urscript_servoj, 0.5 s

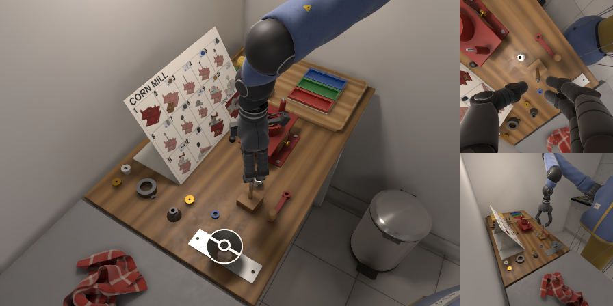R joints 123 26 -115 123 -67 19 30, 616 -61 182, 0 -1 -100, -90 44 0, 32, tips 0 -28 176, 15 27 178, -15 26 178. Torso joints 614. Base. Camera 221 301 873, 51 -39 -77, -60 -80 0
servoj([2.1426, 0.4571, -2.0109, 2.1395, -1.1648, 0.3393, 0.5185])
rq_move(202)
set_thumb([0.000, -0.028, 0.176])
set_index([0.015, 0.027, 0.178])
set_middle([-0.015, 0.026, 0.178])
set_torso([0.614])
set_base([0.000, 0.000, 0.0000])

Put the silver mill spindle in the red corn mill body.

servoj([2.0720, 0.4411, -2.0565, 2.1433, -1.1243, 0.2459, 0.4111])
set_index([0.015, 0.026, 0.179])
set_torso([0.615])
set_base([0.000, 0.000, 0.0002])
